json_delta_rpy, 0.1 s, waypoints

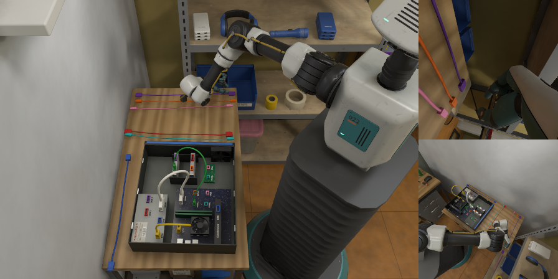R -118 -621 81, -58 57 -58, -71 -71 2, 10, tips 15 29 125, 15 64 125, 6 44 75, -10 40 66, -21 39 59. Base. Camera 735 111 1215, -42 -42 -81, -70 71 0

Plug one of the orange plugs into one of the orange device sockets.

{"arm": {"position": {"x": -2.6, "y": 6.7, "z": -10.7}, "rotation": {"roll": 0.0, "pitch": 0.3, "yaw": 0.1}, "thumb": {"thumb_x": 0.0, "thumb_y": -0.1, "thumb_z": 0.0}, "index": {"index_x": -0.3, "index_y": 0.6, "index_z": 0.1}, "middle": {"middle_x": -0.1, "middle_y": -0.9, "middle_z": -1.0}, "ring": {"ring_x": -0.1, "ring_y": 0.4, "ring_z": 0.5}, "little": {"little_x": 0.8, "little_y": 0.0, "little_z": -0.4}}, "base": {"forward": -0.1, "left": 0.3, "turn_left": 0.0}}
